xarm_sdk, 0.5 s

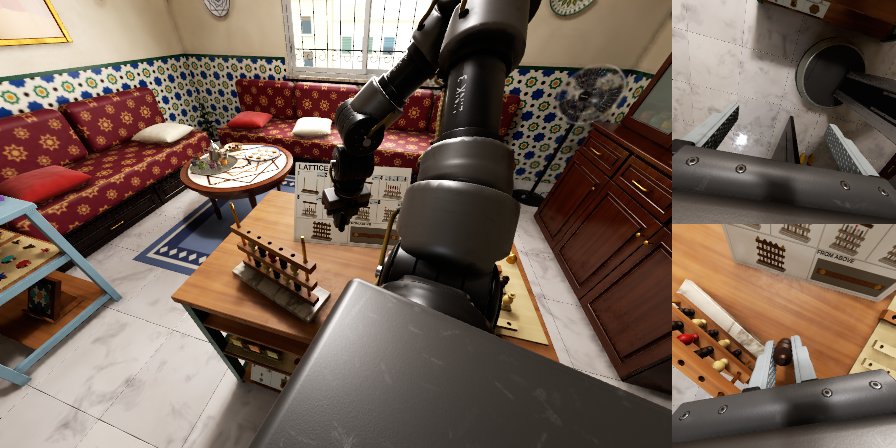R 324 -541 1016, 20 -17 -97, -64 -77 0, 20. L 377 88 1078, 0 0 -100, -97 -22 0, 110. Base. Head -62 40. Camera 91 -75 1442, 36 -68 -64, -88 -47 0
right.set_servo_cartesian([324.0, -541.0, 1015.7, 179.9, -15.0, -40.0])
right.set_gripper_position(152)
left.set_servo_cartesian([376.5, 87.6, 1078.1, -179.8, -0.1, -77.1])
left.set_gripper_position(850)
base.move(0.0, 0.0, 0.0)
head.move(-61.7, 39.9)

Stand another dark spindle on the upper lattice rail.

right.set_servo_cartesian([438.0, -487.2, 1035.6, 180.1, -15.3, -40.0])
right.set_gripper_position(0)
left.set_servo_cartesian([376.2, 87.4, 1078.3, -179.9, -0.1, -77.1])
base.move(0.1, 0.0, 0.0)
head.move(-61.6, 39.9)
